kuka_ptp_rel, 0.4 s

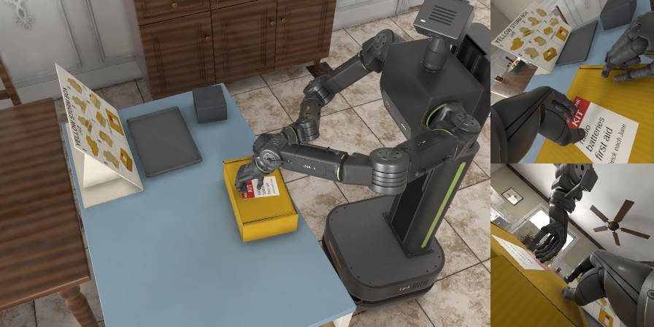R joints 36 22 -56 110 -27 -55 63, 586 2 920, 74 18 -65, 63 15 76, 3, tips 13 30 104, 13 53 105, 6 37 62, -8 34 55, -18 33 50. L joints 104 28 -113 76 101 -49 14, 625 99 923, -14 5 -99, -83 54 14, 29, tips 13 -21 105, 18 -66 107, 3 -59 106, -10 -58 102, -23 -60 92. Torso joints 649. Base. Camera 865 989 2046, -16 -65 -74, -97 25 -1

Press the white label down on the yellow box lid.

R: PTP_REL {A1 -0.10, A2 0.02, A3 -0.02, A4 0.01, A5 -0.15, A6 0.05, A7 0.07}
R: GRIP(17.9)
R: SET_thumb({thumb_x 0.4, thumb_y -3.7, thumb_z -0.1})
L: PTP_REL {A1 9.20, A2 6.82, A3 -6.93, A4 19.86, A5 -8.59, A6 2.05, A7 25.44}
L: GRIP(24.9)
L: SET_index({index_x -1.3, index_y 9.2, index_z -0.7})
L: SET_middle({middle_x 1.1, middle_y 1.9, middle_z -0.3})
